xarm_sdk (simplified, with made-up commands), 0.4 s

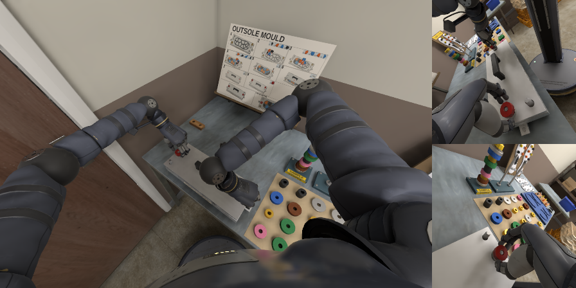R 280 -159 83, 1 0 -100, -39 -92 0, 26, tips 14 26 124, 24 67 126, 6 67 125, -10 40 63, -21 39 57. L 536 50 85, 0 1 -100, 69 73 1, 40, tips 15 -20 125, 24 -74 126, 6 -74 126, -10 -41 64, -22 -40 56. Base. Head -14 52. Camera 123 -17 630, 60 -15 -79, -25 -97 0
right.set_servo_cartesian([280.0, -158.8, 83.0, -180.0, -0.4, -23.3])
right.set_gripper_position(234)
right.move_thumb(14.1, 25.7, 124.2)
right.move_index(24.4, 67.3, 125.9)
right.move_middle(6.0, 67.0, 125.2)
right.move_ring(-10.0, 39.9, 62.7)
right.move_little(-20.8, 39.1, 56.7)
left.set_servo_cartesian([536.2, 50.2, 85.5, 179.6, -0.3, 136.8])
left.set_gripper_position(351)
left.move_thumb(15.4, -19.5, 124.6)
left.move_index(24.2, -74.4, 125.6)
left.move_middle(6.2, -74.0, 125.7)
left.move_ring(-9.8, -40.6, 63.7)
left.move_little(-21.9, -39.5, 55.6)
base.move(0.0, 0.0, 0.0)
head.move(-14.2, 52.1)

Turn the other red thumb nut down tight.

right.set_servo_cartesian([280.0, -160.0, 82.7, -179.6, -0.1, -72.4])
right.set_gripper_position(100)
right.move_thumb(17.1, 37.0, 121.3)
right.move_index(23.2, 61.0, 124.6)
right.move_middle(5.9, 63.8, 124.1)
right.move_ring(-9.9, 41.0, 57.8)
right.move_little(-20.8, 39.9, 52.9)
left.set_servo_cartesian([535.6, 50.4, 86.5, 180.2, 0.0, 178.9])
left.set_gripper_position(353)
left.move_thumb(15.3, -19.7, 124.6)
left.move_index(24.1, -74.6, 125.6)
left.move_middle(6.1, -74.0, 125.8)
left.move_ring(-9.8, -40.4, 66.1)
left.move_little(-21.7, -39.4, 58.7)
head.move(-14.1, 52.0)
